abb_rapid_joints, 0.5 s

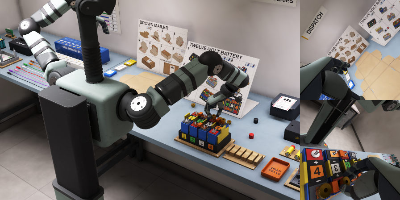R joints 120 22 0 72 -40 -71 -104, 494 -246 127, 0 0 -100, -54 84 0, 14, tips 11 26 104, 20 51 105, 5 54 105, -8 34 52. L joints 170 60 50 103 85 -19 -53, 434 359 401, 0 0 -100, -100 0 0, 81, tips 13 10 103, 18 -89 104, 3 -89 105, -11 -90 102. Torso joints 740. Base. Camera -822 -1018 1087, 66 57 -50, 63 -78 -6
T_ROB_R: MoveAbsJ [120.1,22.0,0.1,72.4,-40.0,-70.5,-104.1], vmax, fine, tool0;
T_ROB_R: g_MoveTo 14.0;
T_ROB_R: Set_thumb [10.8,26.1,103.8];
T_ROB_R: Set_index [20.0,51.4,105.0];
T_ROB_R: Set_middle [5.3,54.1,104.9];
T_ROB_R: Set_ring [-8.2,33.6,51.9];
T_ROB_L: MoveAbsJ [170.1,60.0,50.3,103.2,84.5,-19.2,-53.1], vmax, fine, tool0;
T_ROB_L: g_MoveTo 80.6;
T_ROB_L: Set_thumb [12.6,10.3,103.3];
T_ROB_L: Set_index [17.7,-89.0,104.3];
T_ROB_L: Set_middle [3.4,-89.5,105.3];
T_ROB_L: Set_ring [-10.5,-90.1,102.1];
Set_torso [740.2];
Set_base [0.0,0.0,0.0];

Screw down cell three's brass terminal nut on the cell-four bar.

T_ROB_R: MoveAbsJ [138.7,30.0,-4.2,105.3,-19.6,-22.1,-74.9], vmax, fine, tool0;
T_ROB_R: g_MoveTo 0.4;
T_ROB_R: Set_thumb [15.4,40.8,99.0];
T_ROB_R: Set_index [18.3,42.5,102.2];
T_ROB_R: Set_middle [5.1,45.2,102.0];
T_ROB_R: Set_ring [-8.2,35.4,48.7];
T_ROB_L: MoveAbsJ [170.0,60.0,50.3,103.2,84.4,-19.2,-53.1], vmax, fine, tool0;
Set_base [0.0,-0.1,0.0];
